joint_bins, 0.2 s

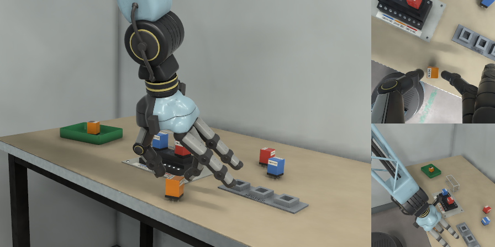R joints 40 27 17 135 42 8 -2, 552 -165 67, 31 10 -95, 40 -91 4, 41, tips 0 -34 175, 30 121 161, 0 30 177, -30 122 159. Torso joints 480. Camera -39 -765 347, 70 68 -21, 70 -71 4

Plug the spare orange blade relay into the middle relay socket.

137 136 138 128 129 120 123 60 128 131 129 128 129 128 128 127 129 128 130 127 128
